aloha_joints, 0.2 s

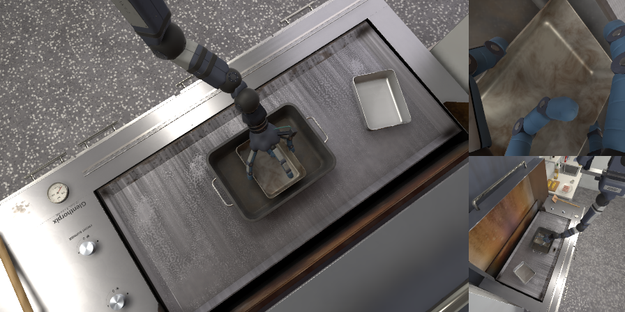R joints -35 8 61 23 -32 105, 435 168 162, 64 4 -77, 3 -100 -3, 145, tips 0 -65 146, 86 0 147, -1 96 139, 21 0 94. Torso joints 655. Base. Camera 571 -81 1275, -19 13 -97, 55 83 0
[-0.613, 0.145, 1.071, 0.407, -0.557, 1.828, 0.97, 0.000, -0.065, 0.146, 0.086, 0.000, 0.147, -0.001, 0.096, 0.139, 0.021, 0.000, 0.094, 0.655, 0.000, 0.000, 0.000]

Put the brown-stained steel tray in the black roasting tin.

[-0.612, 0.153, 1.044, 0.402, -0.540, 1.836, 0.87, 0.000, -0.048, 0.146, 0.086, 0.000, 0.147, 0.000, 0.076, 0.147, 0.021, 0.000, 0.094, 0.655, 0.000, 0.000, 0.000]
